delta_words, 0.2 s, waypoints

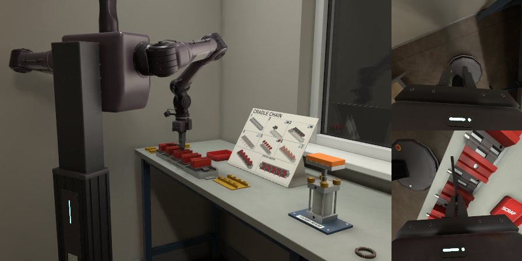R -64 372 1716, 0 100 0, 45 0 89, 4. L -516 330 1766, 0 100 0, 100 0 8, 26. Base. Camera 471, 0 17 98, 100 0 0

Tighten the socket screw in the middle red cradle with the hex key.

R left 1 down 1 near 1 ccw 25 close 4 L right 0 B500500500
